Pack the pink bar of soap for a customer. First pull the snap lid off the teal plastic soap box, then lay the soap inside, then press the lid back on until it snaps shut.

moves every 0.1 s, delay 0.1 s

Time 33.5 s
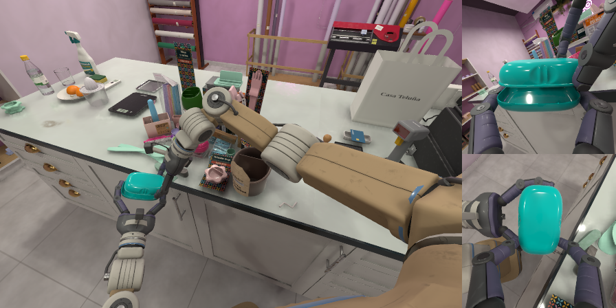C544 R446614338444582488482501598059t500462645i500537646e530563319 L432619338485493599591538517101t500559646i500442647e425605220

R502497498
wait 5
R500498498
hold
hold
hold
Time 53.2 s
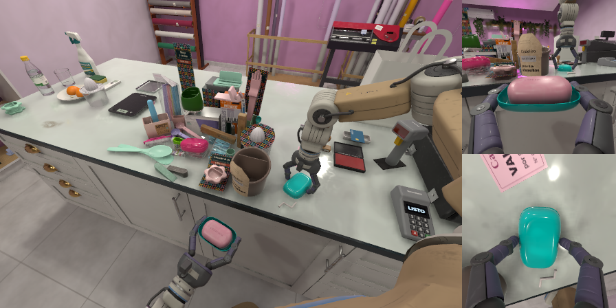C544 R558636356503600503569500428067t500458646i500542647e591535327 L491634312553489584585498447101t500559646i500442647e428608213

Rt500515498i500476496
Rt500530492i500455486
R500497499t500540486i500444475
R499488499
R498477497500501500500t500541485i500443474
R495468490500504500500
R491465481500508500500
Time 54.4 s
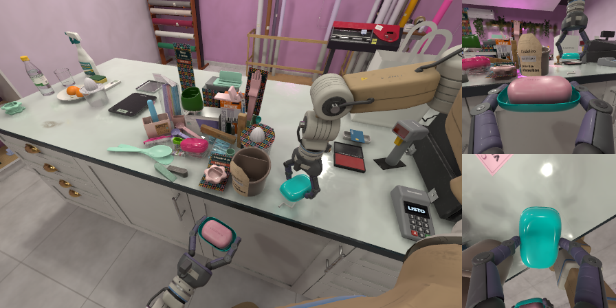C544 R550620341504600504550502413061t500462645i500540646e593528325 L491634312553489584585498447101t500559646i500442647e428608213

R476491457500520500500e471486508
R473493461499520500500
R469494468499520500500
R463496477500519500500
R458498482500519500500e449493507
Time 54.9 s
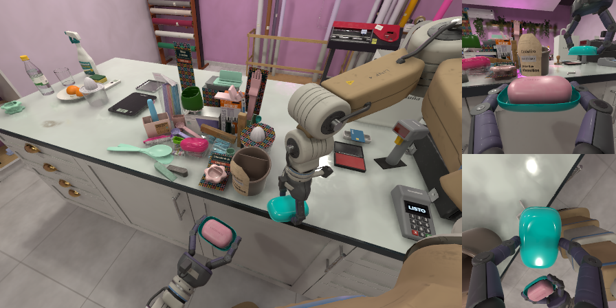C544 R537616321505600504517503401061t500462645i500540646e578522330 L491634312553489584585498447101t500559646i500442647e428608213

R456499486500519500500e447489502
R455499489501520501500e450493498
R455500490501520501500e454501496
R455500491501519501500e458504495
R456500491501519501500e459505492
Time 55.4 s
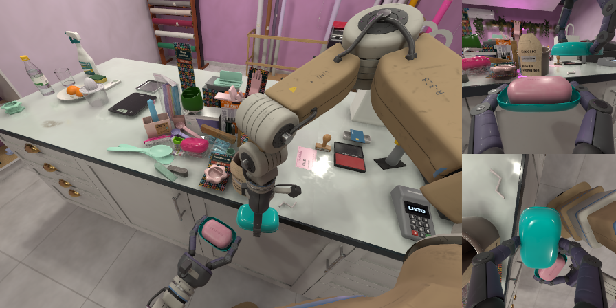C544 R512617314506600503479504402061t500462645i500540646e547520329 L491634312553489584585498447101t500559646i500442647e428608213

R457500491501518501500
R462499492501516501500
R467500492500514500500e469502488
R477504494500510500500e476499489
R484507497501506501500e483502492
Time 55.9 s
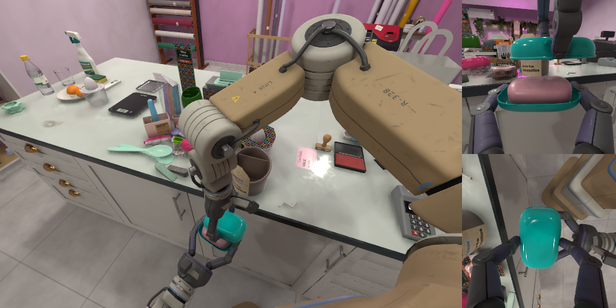C544 R493618310508600502451505413061t500462645i500540646e530522323 L491634312553489584585498447101t500559646i500442647e429608213

R493506498501503501500e493503497
Re498501499
hold
hold
hold
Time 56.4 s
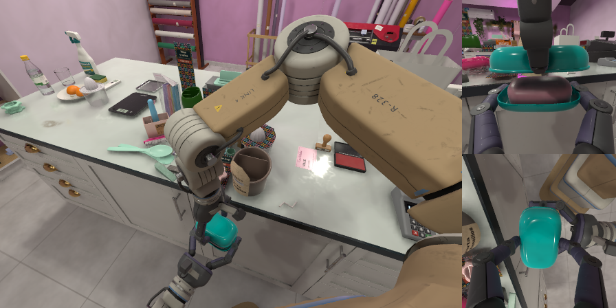C544 R490620309507600502448506415061t500462645i500540646e528522322 L491634312553489584585498447101t500559646i500442647e428608213

hold
R501499500
hold
hold
R501499499
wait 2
R500508500499502501500
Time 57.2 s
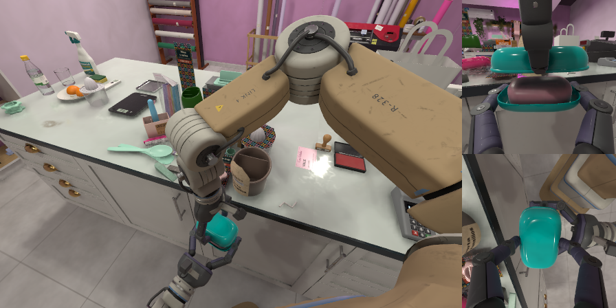C544 R490620310507600502448506415061t500462645i500540646e528522323 L491634312553489584585498447101t500559646i500442647e429608213

R500517501498503502500
R501519501
R501514500
R501510499
R500508499
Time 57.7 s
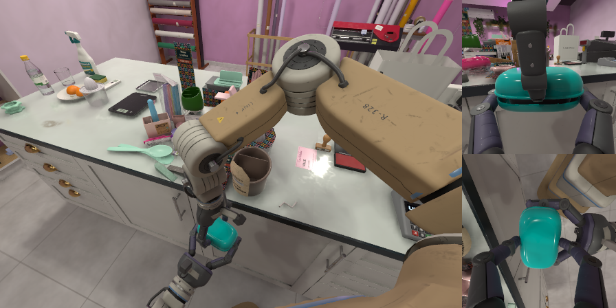C544 R490628310505600500445503416061t500462645i500540646e528528324 L491634312553489584585498447101t500559646i500442647e428608213

R501508499
R501509499
R501511500
R502513500
R502515500 Li500556490
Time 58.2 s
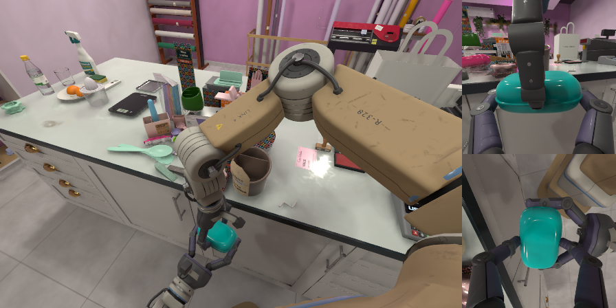C544 R489631310505600501446503416062t500463645i500541646e528531324 L491636312553490584585498447101t500559646i500441647e429608213

R503515499
R503513499
hold
hold
R503508499
R502501499
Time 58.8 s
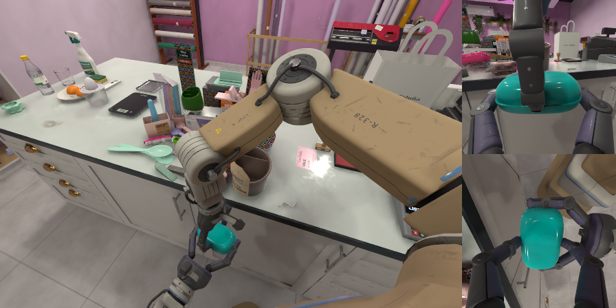C544 R489633310505600501446503416062t500464644i500543646e527532324 L491637312553491584585498447101t500559646i500441647e429608213

R502494499
R502491498
R501491497
R500493498
R500496498
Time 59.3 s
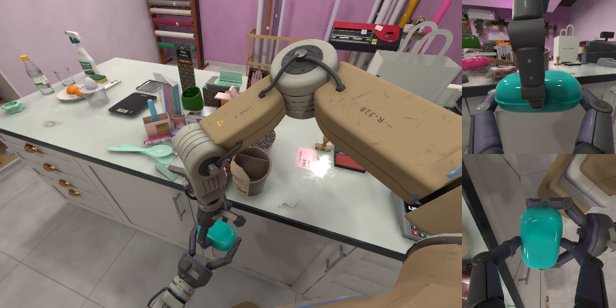C544 R490629310505600501445504416061t500464645i500542646e528529324 L491634312553488584585498447101t500559646i500441647e429608213

R500498498
hold
Lt500466499i500555491
hold
Lt500475501i500542497
Lt500491501i500515501
Lt500501500i500499500
Lt500503500i500497500
Lt500504500i500496500
Lt500511500i500489500
Lt500511499i500492500
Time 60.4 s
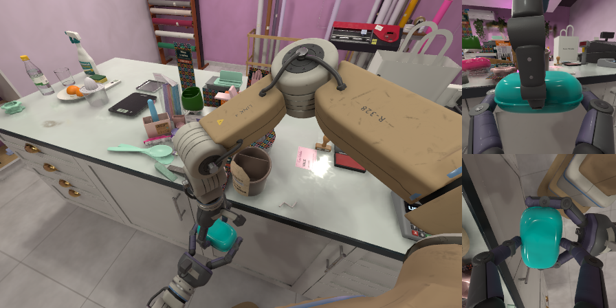C544 R490628310505600501446503416061t500464645i500542646e528529324 L491633312553488584585498447109t500563646i500438647e428608213

Lt500505500i500496500
hold
hold
L499500497t500499500
L494500489
R501496499 L488501480e485500487
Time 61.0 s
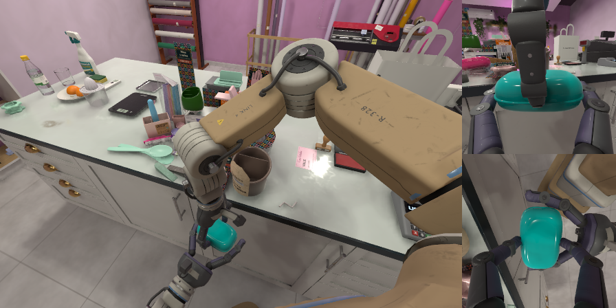C544 R490628310505600500445503416061t500464645i500542646e529529324 L491634312553489584585498447125t500571646i500430647e428608213

R504489499500498500500 L484502473e481499482
R509483500500496500500 L482503470
R522487502500491500500 L482503470
R535493505499486500500e529487510 L483502472
R542497507499482500500 L486502476
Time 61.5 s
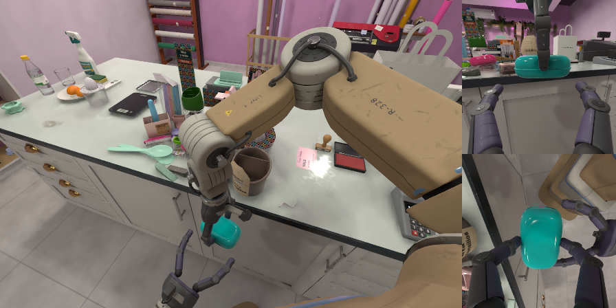C544 R494624311505600501451503413061t500464645i500542646e533525326 L483636299553489584585498447124t500571646i500430647e420608202

R544497507499481500500 L489501481
R543497506499481500500 L494500489
R543498507499482499500
R544498507499481499500
R543497507499482500500
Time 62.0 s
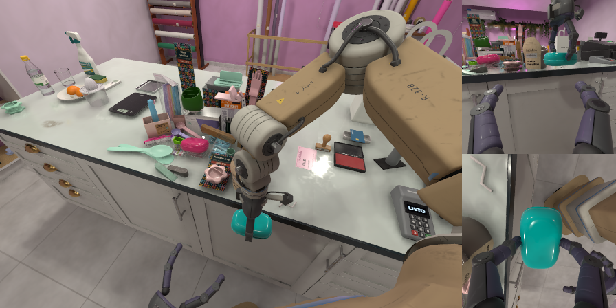C544 R518623316505600501486501401061t500464645i500542646e557521331 L478637291553489584585498447124t500571646i500430647e415606196

R541497508499482500500e547505500
R540497511499481499500
R535498516500481499500 L500499499
R532497523500481500500e542507492
R527497529499481500500e536508491
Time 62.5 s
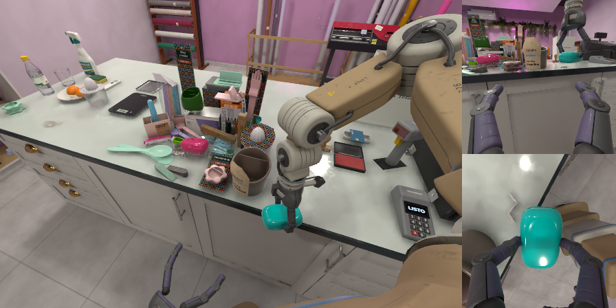C544 R538623323504600501520500402061t500464645i500542646e581524329 L478637291553489584585498447124t500571646i500430647e415606196

R525497534499481499500
R521497538500481499500
R519496539500481500500
R519496540500481500500
R519497539500481500500e505505499
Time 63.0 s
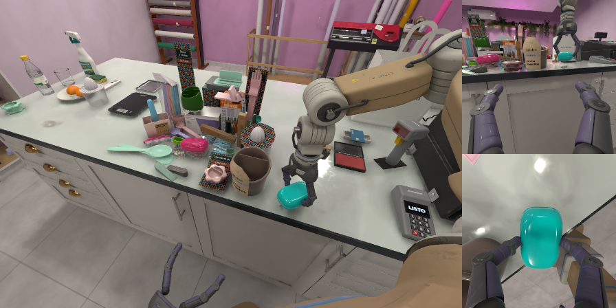C544 R549622340504600500548498412061t500464645i500542646e590524326 L478637291553489584585498447124t500571646i500430647e414606196

R516500534500483500500
R514505528500486500500
R508513517501491499500
R503519506
R500518499e496515503
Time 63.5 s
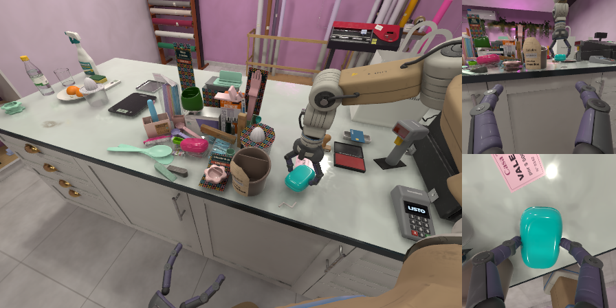C544 R557625357504600500569497428061t500464645i500542646e590528327 L478637291553489584585498447124t500571646i500430647e414606196

R499513498e501515502
R499506498e501508501
R499501499
hold
hold
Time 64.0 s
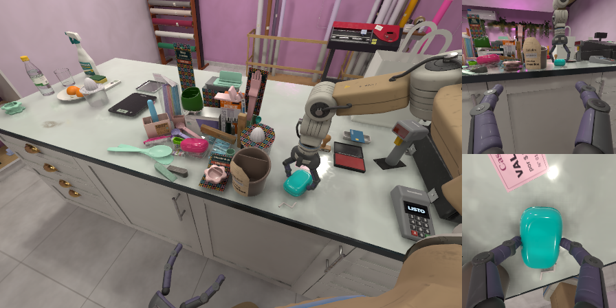C544 R557632357504600501570497428061t500464645i500542646e589533328 L478637291553489584585498447124t500571646i500430647e415606196

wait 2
Rt500520496i500467493
Rt500501500i500500501
Rt500498500i500502500
Rt500496500i500503500
Rt500488500i500507500
R500499498t500487501i500508500
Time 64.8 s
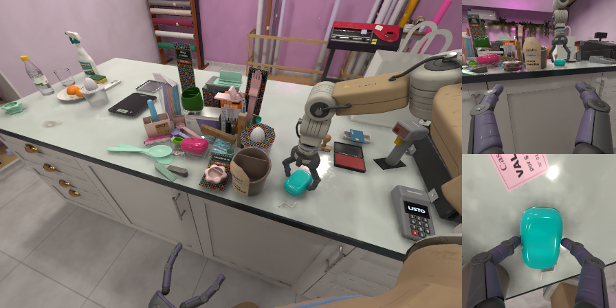C544 R557632357504600501570497428069t500460645i500546646e589533328 L478637291553489584585498447124t500571646i500430647e415606196

Rt500492501i500504500
Rt500498501i500499500
R499492498t500501500
R499480499
R498468499
